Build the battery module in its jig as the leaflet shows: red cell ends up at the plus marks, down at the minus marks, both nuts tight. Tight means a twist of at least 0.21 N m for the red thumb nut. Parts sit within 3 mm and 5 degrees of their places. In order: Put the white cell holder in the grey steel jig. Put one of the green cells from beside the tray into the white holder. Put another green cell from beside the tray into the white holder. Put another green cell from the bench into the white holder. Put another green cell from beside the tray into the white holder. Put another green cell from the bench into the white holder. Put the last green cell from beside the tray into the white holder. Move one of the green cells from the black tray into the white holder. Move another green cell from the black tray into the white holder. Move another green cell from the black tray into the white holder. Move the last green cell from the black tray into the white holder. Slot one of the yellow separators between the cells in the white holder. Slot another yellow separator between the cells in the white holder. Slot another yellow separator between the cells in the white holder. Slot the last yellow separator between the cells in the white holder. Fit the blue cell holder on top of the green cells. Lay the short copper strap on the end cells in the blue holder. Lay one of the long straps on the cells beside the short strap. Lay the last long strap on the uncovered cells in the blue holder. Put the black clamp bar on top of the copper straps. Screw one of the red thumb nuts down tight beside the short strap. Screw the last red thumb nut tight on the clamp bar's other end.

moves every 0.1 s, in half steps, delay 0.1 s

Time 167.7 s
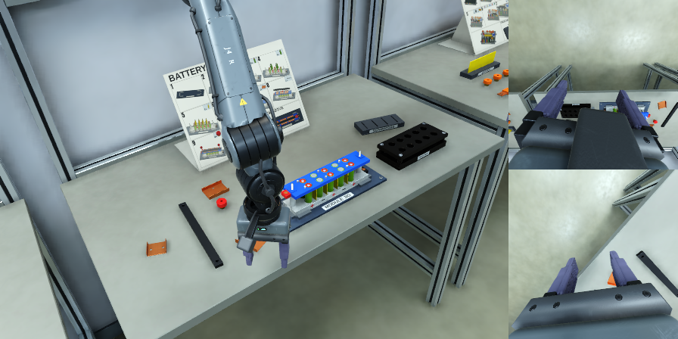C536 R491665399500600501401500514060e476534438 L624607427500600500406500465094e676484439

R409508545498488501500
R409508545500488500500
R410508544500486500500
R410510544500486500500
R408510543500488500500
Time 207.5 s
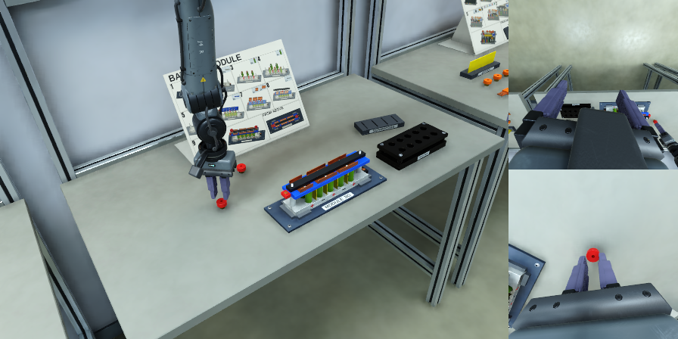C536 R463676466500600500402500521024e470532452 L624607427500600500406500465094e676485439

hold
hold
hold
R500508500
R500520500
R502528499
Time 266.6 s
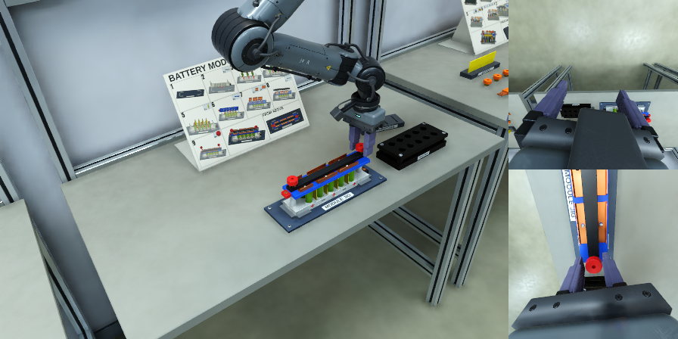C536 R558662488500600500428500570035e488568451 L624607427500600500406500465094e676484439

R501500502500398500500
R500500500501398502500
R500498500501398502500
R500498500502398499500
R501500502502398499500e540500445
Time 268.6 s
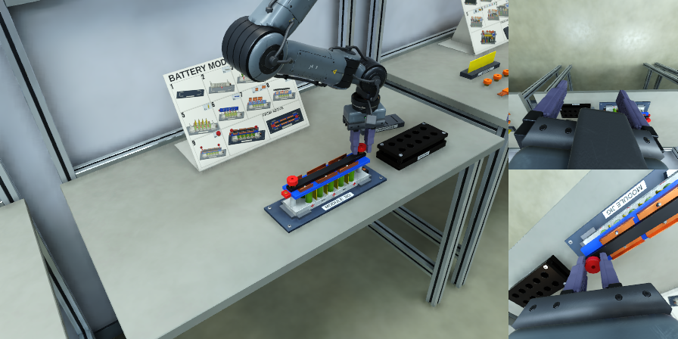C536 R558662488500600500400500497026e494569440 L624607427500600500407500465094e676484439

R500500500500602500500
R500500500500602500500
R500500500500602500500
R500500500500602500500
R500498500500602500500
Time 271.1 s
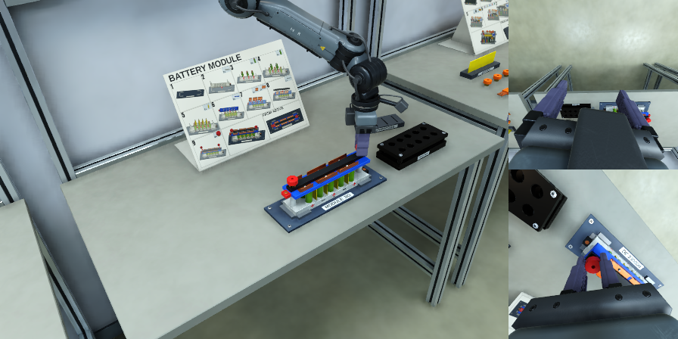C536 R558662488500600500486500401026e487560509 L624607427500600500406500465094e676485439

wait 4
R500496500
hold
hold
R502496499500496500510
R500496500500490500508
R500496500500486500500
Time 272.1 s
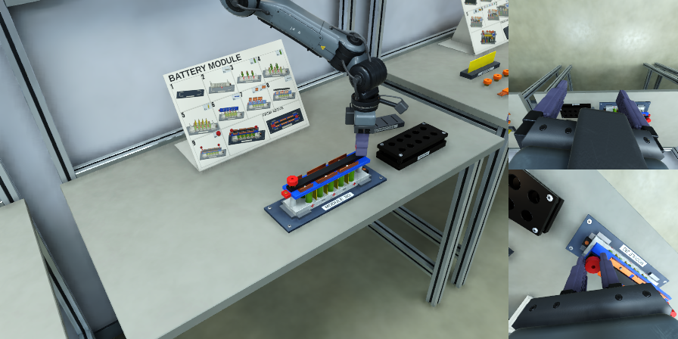C536 R558662488500600500485500401027e488559511 L624607427500600500406500465094e676484439

R499498498500476500500
R499500498500444500500e483510452
R499500498500412500500
R499500498500400500500
R501500502500398500500e486514427
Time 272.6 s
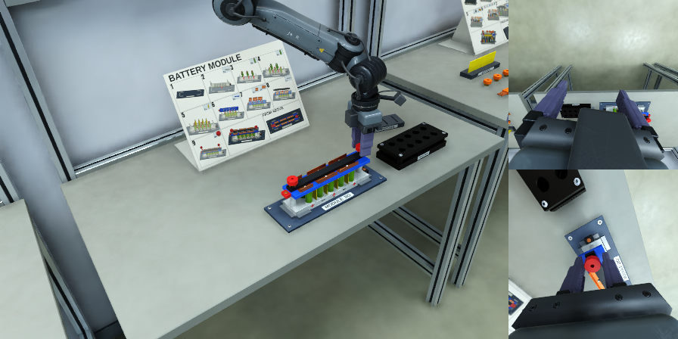C536 R558662488500600500537500407034e484561501 L624607427500600500407500465094e676485439

R501500502500398500500
R499500498501398502500
R500500500501398502500
R501500502502398499500e497506439
R501500502502398499500
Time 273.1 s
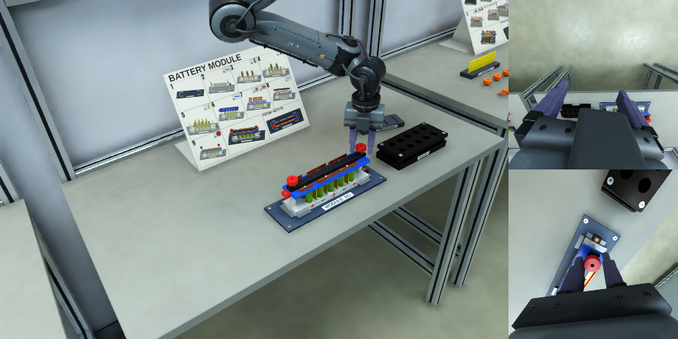C536 R559662488500600500598500480034e482564483 L624607427500600500406500465094e676484439

R500500500500400500500
R501500502500400500500
R500500500500398500500
R500500500500398500500
R501500502503398501500e507504452
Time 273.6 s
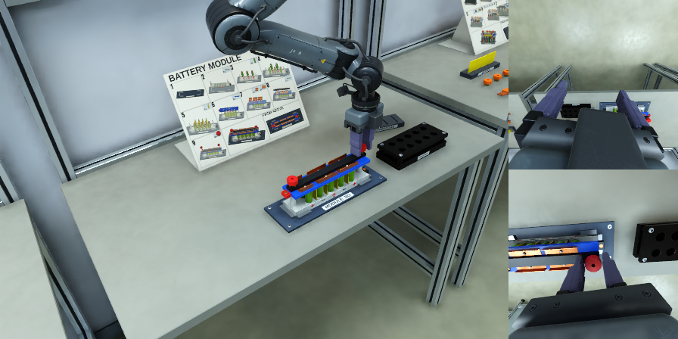C536 R558662488500600500571500571034e483566469 L624607427500600500406500465094e676484439

R501500502503398501500
R501498497500398500500
R498498501500398500500
R500500500500400500500
R501500502500400500500
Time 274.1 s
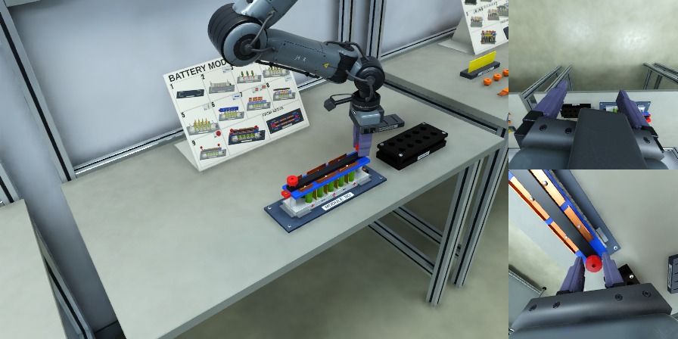C536 R558662488500600500479500598034e486567457 L624607427500600500406500465094e676485439

R501500502502398499500
R500500500502398499500
R500500500500398500500
R503500501500398500500
R500500500500398500500
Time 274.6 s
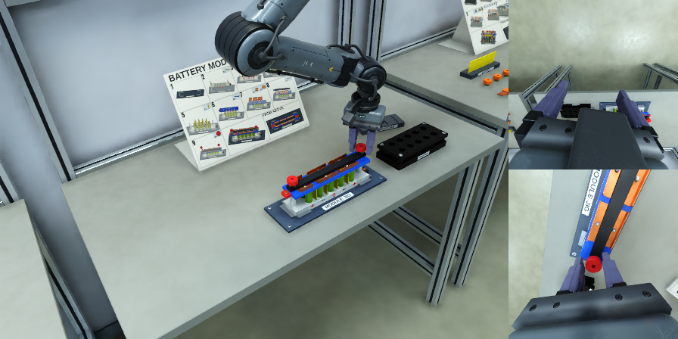C536 R559662488500600500407500536034e490568446 L624607427500600500406500465094e676485439

R498498501500398500500
R500498500500400500500e536500447
R501500502500398500500
R500500500500406500500e526500467
R500500500501444502500
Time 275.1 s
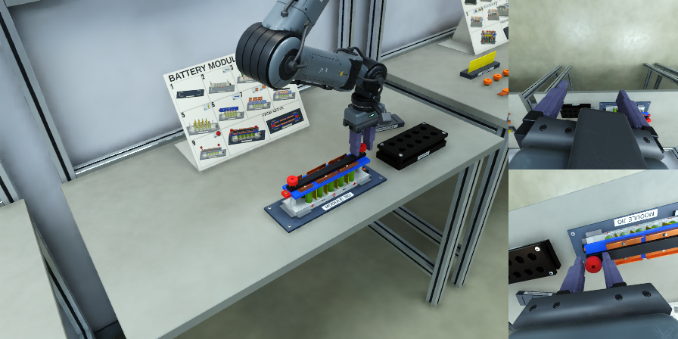C536 R559662488500600499418500442034e501569431 L624607427500600500407500465094e676484439

R497500504501482502500
hold
hold
hold
hold
hold
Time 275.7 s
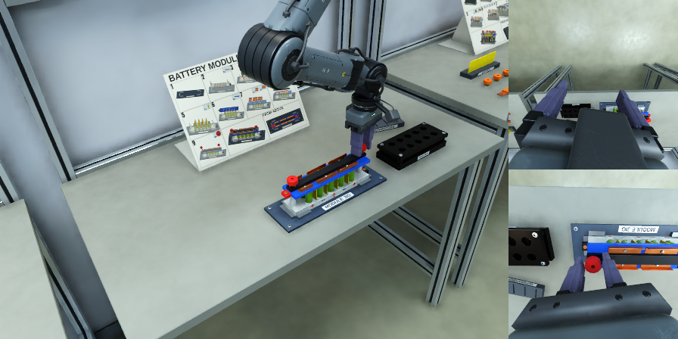C536 R558662488499600500428499430034e502569430 L624607427500600500406500465094e676484439

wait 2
R500502500502504499483
R500502500500508500500
R498500501500514500500
R500500500500524500500
R498500501500556500500
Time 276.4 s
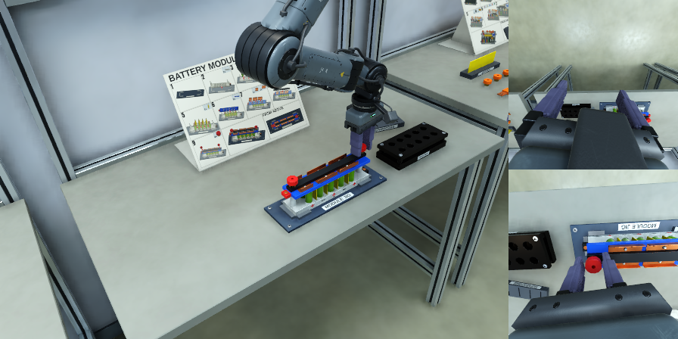C536 R558662488500600500423500437033e500569431 L624607427500600500407500465094e676484439

R500500500500588500500
R500500500500600500500
R500500500500602500500
R500500500500602500500
R500500500500602500500
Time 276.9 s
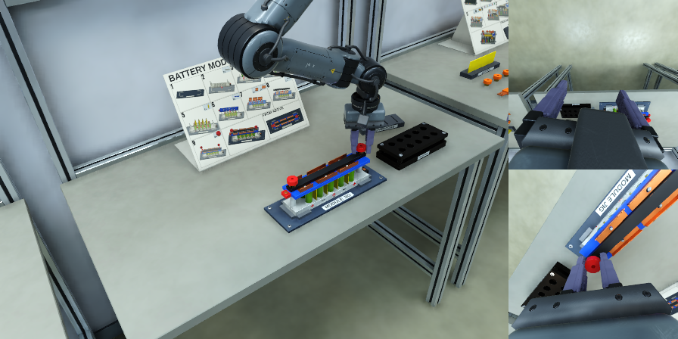C536 R558662488500600500402500517027e492568443 L624607427500600500406500465094e676484439

R500500500500602500500
R500500500500602500500
R500500500500602500500
R500500500500602500500
R502500499501602502500
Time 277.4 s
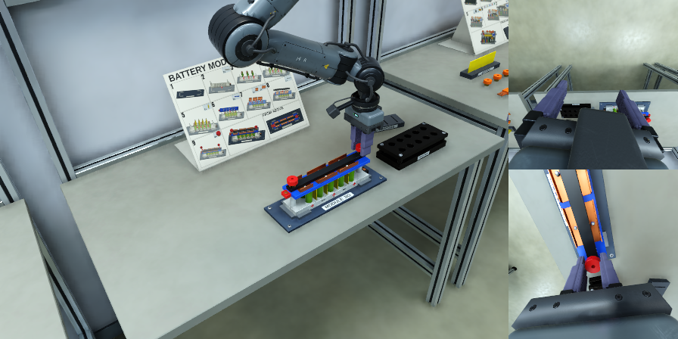C536 R558662488500600500460500592027e486567455 L624607427500600500406500465094e676484439

R502498499501602502500
R500500500500602500500
R500500500498602501500
R500498500501602502500e495498536
R502498499500602500500
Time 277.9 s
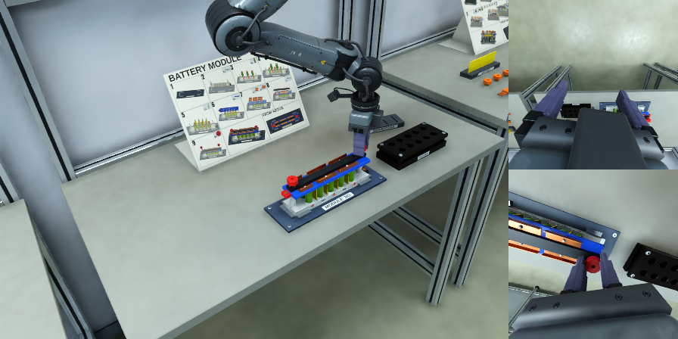C536 R558662488500600500555500584027e483566467 L624607427500600500406500465094e676484439

R500498500500602500500
R502498499500602500500
R502498499500602500500
R500498500500602500500
R500498500500602500500
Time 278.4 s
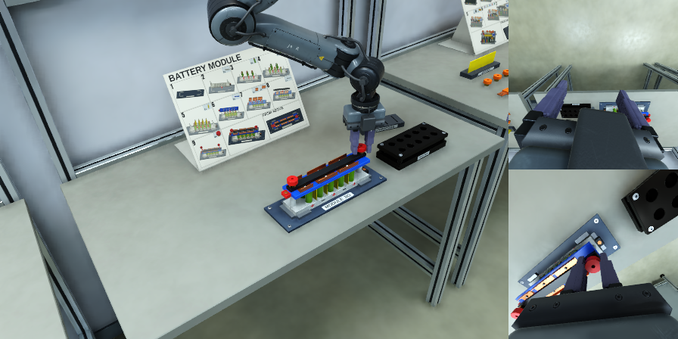C536 R558662488500600500600500500027e482565480 L624607427500600500406500465094e676484439

R500498500500602500500e504490554
R500498500500600500500
R502498499500602500500
R500498500500602500500
R500498500500602500500e518486567
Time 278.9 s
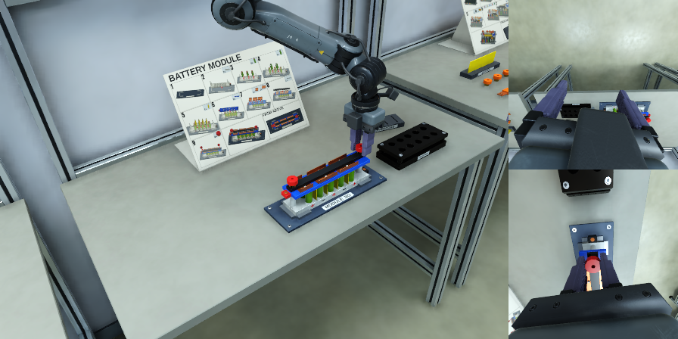C536 R558662488500600500555500416027e484562497 L624607427500600500406500465094e676484439

R500498500500602500500e513492545
R500498500500594500500e513492540
R500498500500558500500
hold
R500498500500502500500
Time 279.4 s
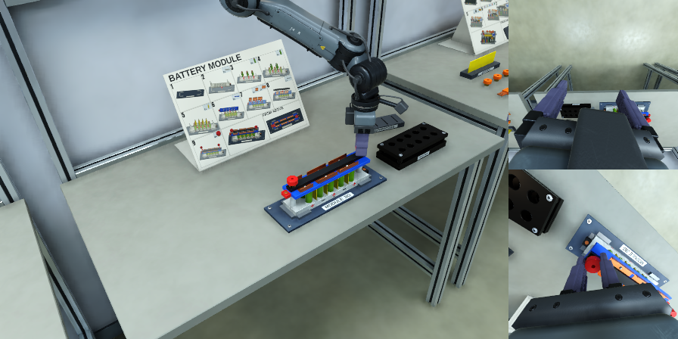C536 R558662488500600500483500402027e488559510 L624607427500600500407500465094e676484439

hold
R500498500500498500510
R500498500500496500507
R500498500500492500500
R500498500500484500500
R500498500500474500500
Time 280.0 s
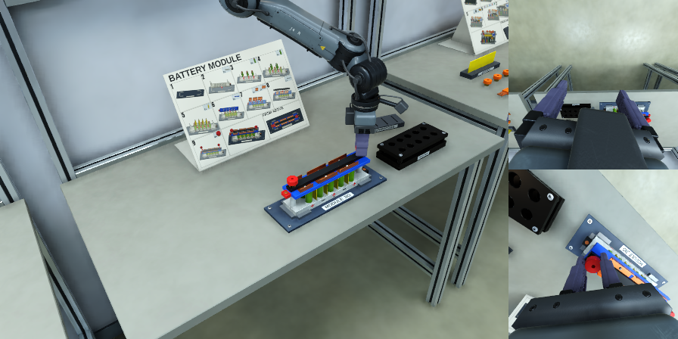C536 R558662488500600500487500401034e488559510 L624607427500600500407500465094e676484439

R500500500500444500500e482510451
R500500500500410500500
R498500496500396500500
R500500500502394499500e484510427
R501500502502396499500
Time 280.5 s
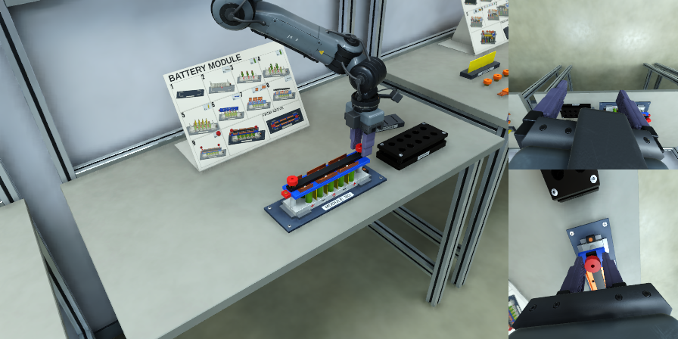C536 R558662488500600500557500418034e483562496 L624607427500600500406500465094e676484439

R500500500500396500500
R501500502500394500500e498510436
R500500500500394500500
R500500500500394500500
R501500502500394500500
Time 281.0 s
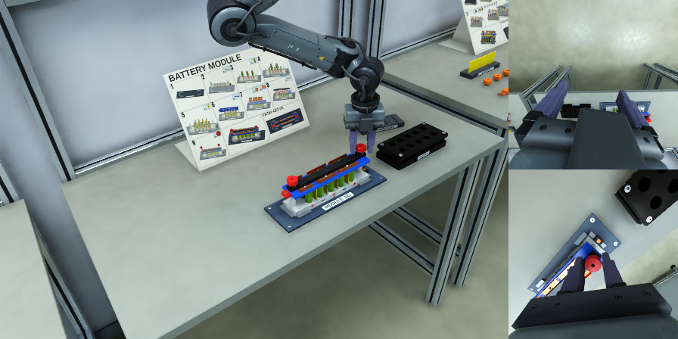C536 R558662488500600500600500506034e482565478 L624607427500600500407500465094e676484439

R500500500500396500500
R500498500501394502500e507506450
R501498502501394502500
R500500500502396499500
R501500502502396499500
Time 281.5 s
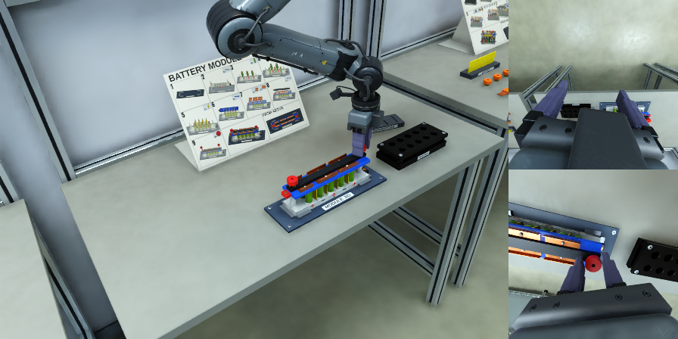C536 R559662488500600500547500588034e484567465 L624607427500600500407500465094e676484439

R500500500500394500500
R503500501500394500500
R500500500500394500500
R500500500500394500500e518504451
R500500500500394500500
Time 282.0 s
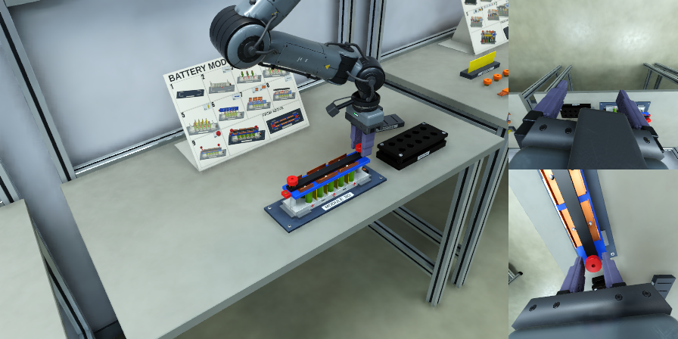C536 R558662488500600500449500586034e487568454 L624607427500600500406500465094e676484439

R500500500500396500500
R499500503500396500500
R500500500500394500500
R502498499501394502500
R500498500501396502500
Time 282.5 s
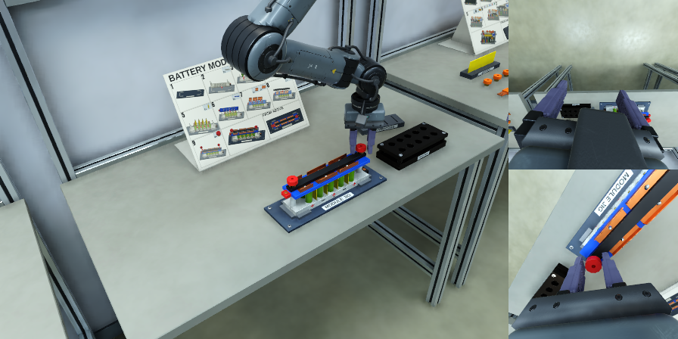C536 R558662488500600500400500501034e494569441 L624607427500600500406500465094e676484439

R499500503502396499500
R498500501502394499500e527500464
R500500500500402500500e511502486
R499500503500440500500
hold
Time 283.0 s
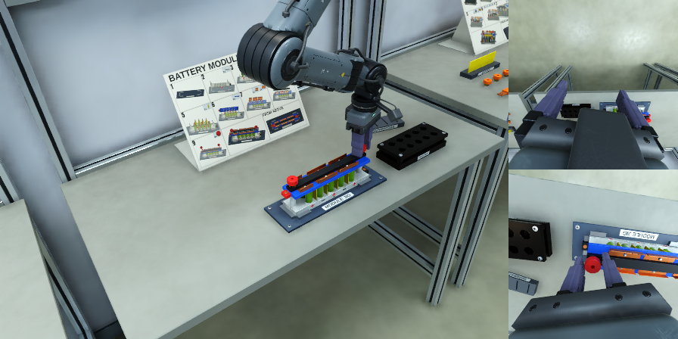C536 R558662488500600500441500419034e501569430 L624607427500600500406500465094e676485439

hold
hold
R500498500500504500483
R500498500500510500500
R500500500500516500500
